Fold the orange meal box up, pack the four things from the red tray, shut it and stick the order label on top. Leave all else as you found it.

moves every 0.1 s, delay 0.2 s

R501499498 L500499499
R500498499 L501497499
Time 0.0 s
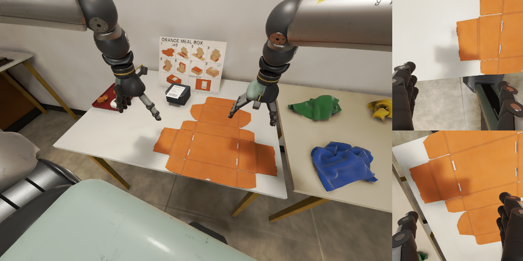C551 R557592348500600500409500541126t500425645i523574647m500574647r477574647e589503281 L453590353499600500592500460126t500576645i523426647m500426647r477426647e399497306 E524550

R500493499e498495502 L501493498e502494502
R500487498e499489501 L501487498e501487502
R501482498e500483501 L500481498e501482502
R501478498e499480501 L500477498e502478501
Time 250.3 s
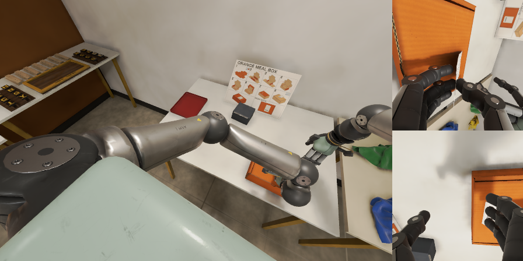C553 R634653339499599514450512414090t500445645i523553647m500553647r477552647e621551263 L604657314543570557532429563000t500505643i523484646m500491643r477484646e516585320 E532553

R475514509497501497500 L496512494
R485519501 L496510495
R493520495500500499500 L498505497
R496518495
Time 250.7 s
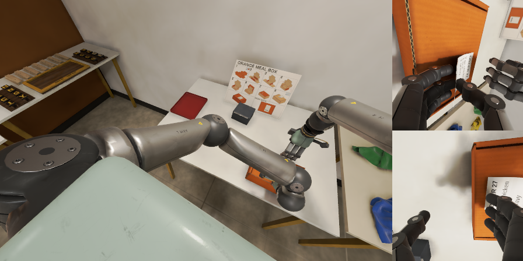C553 R623657345505599509450510414090t500445645i523553647m500553647r477552647e613554271 L603663312543570557532429563000t500505643i523484646m500491643r477484646e516586318 E532553

R497514496
R498511498
R498506499
hold
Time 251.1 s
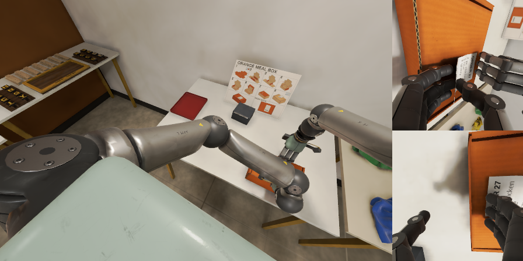C553 R621666344505599509450510414090t500445645i523553647m500553647r477552647e611559272 L603665312543570557532429563000t500505643i523484646m500491643r477484646e516586318 E532553

hold
hold
R499500499
R499501499
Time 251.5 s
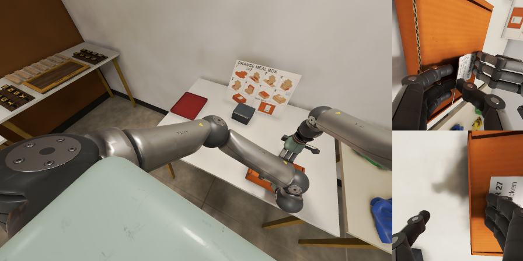C553 R621667344505599509450510414090t500445645i523553647m500553647r477552647e611560272 L603664312543570557532429563000t500505643i523484646m500491643r477484646e516586318 E532553

R499501498r500501500
R498501497
R497501494
R495502491
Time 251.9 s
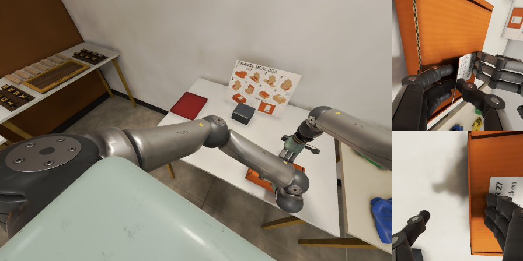C553 R621667344505599509450510414090t500445645i523553647m500553647r477553647e611560272 L603664312543570557532429563000t500505643i523484646m500491643r477484646e516586318 E532553

R493501489
R492501488
R492501488m500502500
R493501488
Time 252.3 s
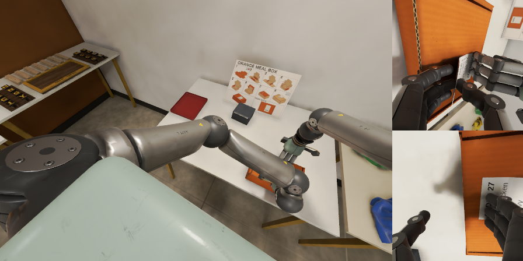C553 R619667340505599509450510414089t500445645i523552647m500552647r477553647e615559269 L603664312543570557532429563000t500505643i523484646m500491643r477484646e516586318 E532553

R494501489m500503500
R495501492
R496501495i500502500
Rm500503500r500503500
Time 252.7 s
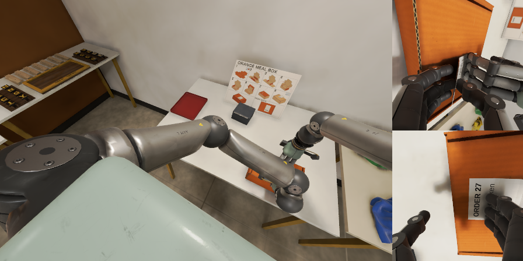C553 R617667337505599509450510414089t500445645i523552647m500552647r477552647e617558267 L603664312543570557532429563000t500505643i523484646m500491643r477484646e516586318 E532553

hold
Rm500504500r500504500
hold
R498502497m500505500r500505500
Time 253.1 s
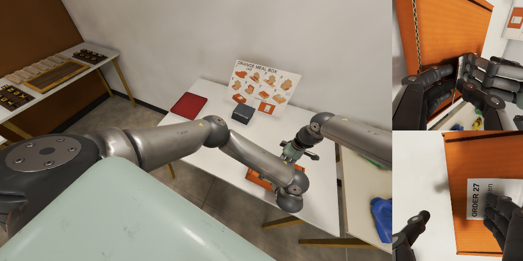C553 R617667337505599509450510414089t500445645i523553647m500552647r477551647e618558266 L603664312543570557532429563000t500505643i523484646m500491643r477484646e516586318 E532553

R498503497
R498504497
Rm500505499
Rr500505499
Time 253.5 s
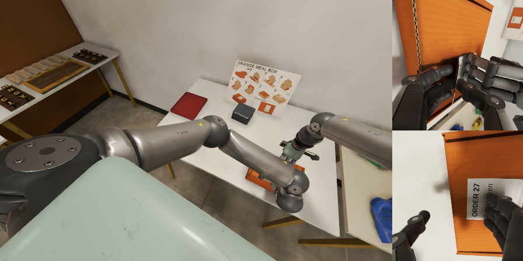C553 R617667337505599509450510414090t500445645i523553647m500552647r477552647e618558266 L603664312543570557532429563000t500505643i523484646m500491643r477484646e516586318 E532553

Rr500506499
hold
Rm500504500
hold
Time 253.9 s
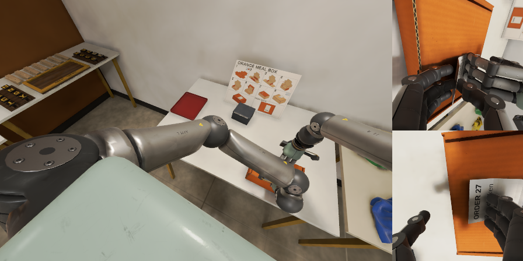C553 R617668337505600509449510414091t500445645i523554646m500553646r477552646e618558266 L603665312543570557532429563000t500505643i523484646m500491643r477484646e516586318 E532553

R497504497 Lt500497498m500505498
Rr500506500 Lt500499500m500501500
R497505497i500500501 Lt500501500i500499500m500499500r500499500
Lt500502500m500498500
Li500498500r500498500
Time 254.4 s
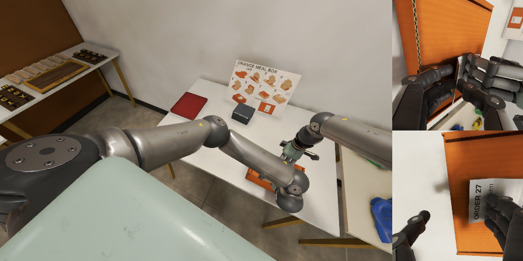C553 R617668337505600509449510414090t500445645i523554646m500553646r477553646e618558267 L603664312543570557532429563000t500505643i523484646m500491643r477484646e516586318 E532553

Rm500503500 Li500498500r500498500
Lt500503500i500496500m500497500r500496500
Ri500499500 Lt500503500i500498500m500497500r500498500
Li500499500m500497500r500499500
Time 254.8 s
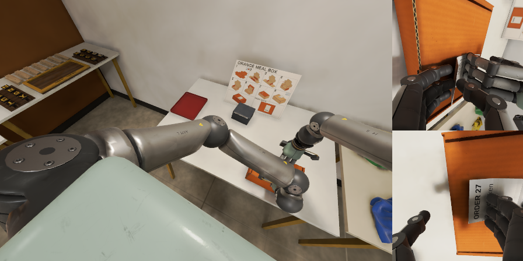C553 R617668337505600508450510414091t500445645i523554647m500554646r477553646e617558267 L603665312543570557532429563000t500507643i523482646m500489643r477482646e516586318 E532553

Rm500502500 Li500501500r500501500
Li500502500m500499499r500502500
Li500503500r500503500
Li500503500
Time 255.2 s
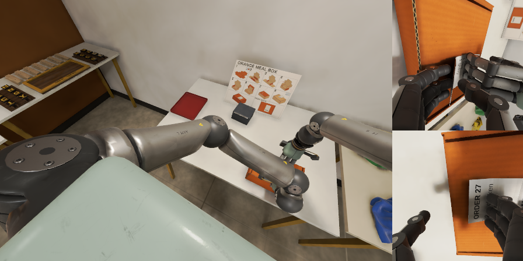C553 R617668337505600508450509414091t500445645i523553647m500554646r477553646e617558267 L603664312543570557532429563007t500510643i523481646m500485644r477481646e516586318 E532553

Rm500502501r500506500 Lm500501500
hold
Rm500501501 L498499499m500502500
L496499497499500499500
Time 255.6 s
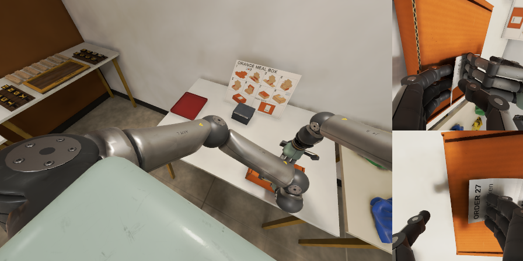C553 R617668337505600508450509414091t500445645i523553647m500554647r477553647e617558267 L603665312543570557532429563008t500510643i523484646m500484643r477483646e516586318 E532553

L495498495498500499500m500502499
L495498495498500499500m500502499
R498504498 L495498494498500499500m500502499
L495498494498500498500m500502499
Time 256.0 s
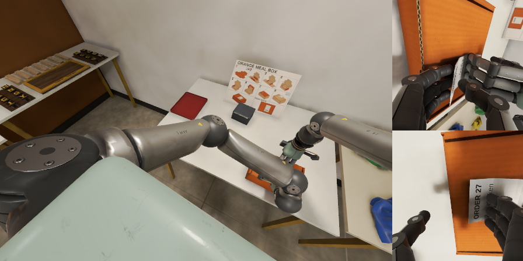C553 R617667337504600508450509414091t500445645i523553647m500554647r477554647e617558267 L602664311543570556531430564007t500510643i523484646m500485644r477483646e515587319 E532553

R499504498m500499500r500503500 L495498494498500498500
Rm500497500r500501500 L495498494498500499500
L495498493497500499500
Rm500496500r500498500 L495498493
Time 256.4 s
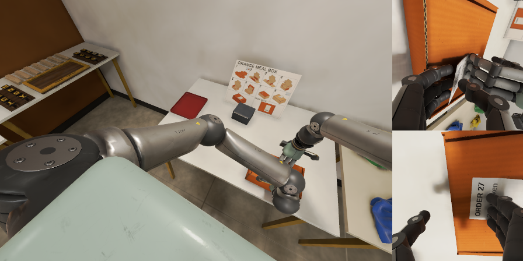C553 R616668336504600508450509414094t500445645i523554647m500557647r477557646e618558266 L600664309545571554530431566006t500510643i523484646m500487644r477483646e513588321 E532553

Rm500496500r500496500 L495498494498500499500m500501498
R499504499m500495500r500495500 L495498495498500499500t500504501m500498501
L496499497498500499500t500508501i500499500m500495503
Rm500496501r500496501
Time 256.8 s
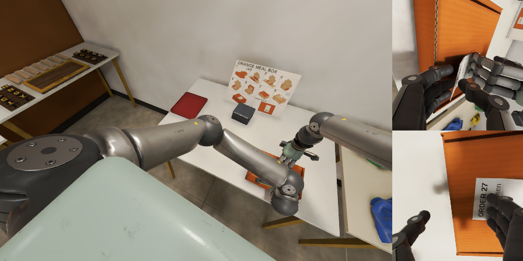C553 R616668336505600508450509414092t500445645i523553646m500555646r477557646e618558267 L599664307546572552529432568004t500510643i523484646m500488643r477483646e512589321 E532553

R500505500r500496501 Lt500506501
Ri500499501m500497501 Lm500499501
Lm500500501
R500504499r500495501 L497496500497501499500
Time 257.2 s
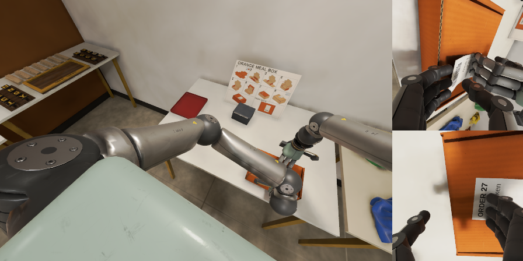C553 R617668336505600507450509414091t500445645i523553646m500553646r477555646e617559267 L598664306546572551528433569016t500517644i523483646m500483646r477483646e511589322 E532553

L491487500491501496500
R500504500m500497501 L482481505487501494500t500501500
L474479511484501494500
L467481520484501496500
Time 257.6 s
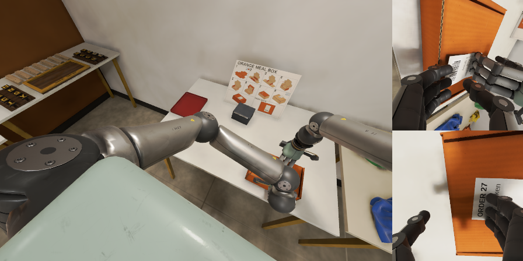C553 R616668336504600507450509414090t500445645i523553647m500553646r477554647e617559267 L597662306548574546527437572017t500518645i523483646m500483646r477483646e508588326 E532553

L460484531486500499500e444482537
Rr500496501 L454488539487499500500e436480534
L453490540487499501500
L452489542487499501500
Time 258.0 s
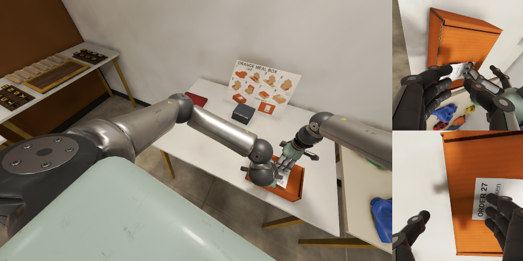C553 R617668336505600507450509414090t500445645i523553647m500553647r477553647e617558267 L583654314553580529525453585018t500519645i523483646m500483646r477483646e487582342 E532553

Rr500496500 L453490540487500501500
L459491535489500500500
L469493528491499500500
L482496516494500501500
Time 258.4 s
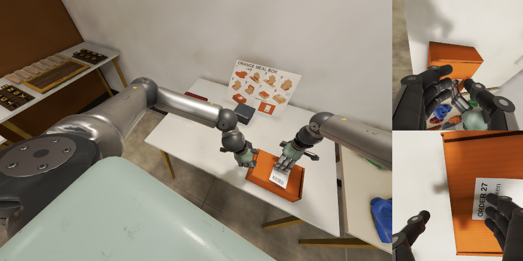C553 R617668336505600507450509414090t500445645i523553647m500553647r477553647e618558267 L564650331551585513524471592018t500519645i523483646m500483646r477483646e458574351 E532553

L492498507
hold
Ri500498500r500499500 L501500499
hold
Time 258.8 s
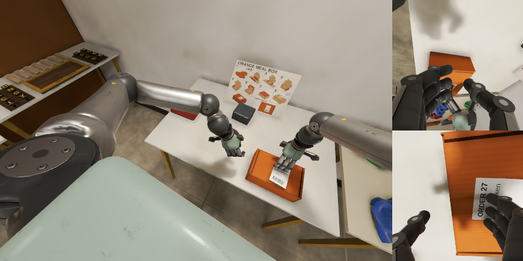C553 R617668336505600507450509414090t500445645i523553647m500553647r477551647e618558267 L554648339551586506524480595018t500519645i523483646m500483646r477483646e446571351 E532553

Rr500500501
hold
Rr500501500 L501500500
Ri500499500m500496500r500501500
hold
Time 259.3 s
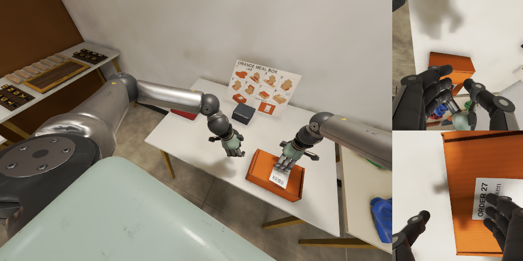C553 R617668336505600507450509414091t500445645i523552647m500553647r477551647e618558267 L554648339551586506524480595018t500519645i523483646m500483646r477483646e446571351 E532553

Rr500502500 L500500499
hold
R499504498
R496502492504501498500i500499501r500502501
